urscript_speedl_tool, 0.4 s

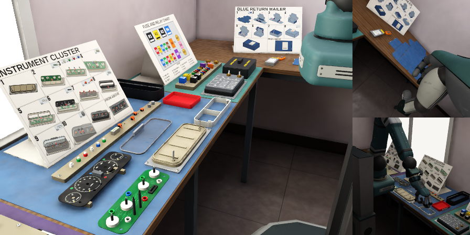R 624 176 1285, 4 100 1, 39 -2 92, 23, tips 17 21 106, 17 73 108, 6 44 74. Base. Camera 514, 0 43 90, 100 1 0

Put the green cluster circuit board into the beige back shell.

speedl(in_tool([0.003, -0.002, 0.089, 0.00, 0.00, 0.00]), a=5)
rq_move(195)
set_thumb([0.000, 0.000, 0.000])
set_index([0.000, 0.000, 0.000])
set_middle([0.000, 0.000, 0.000])
set_base([0.000, 0.000, 0.000])
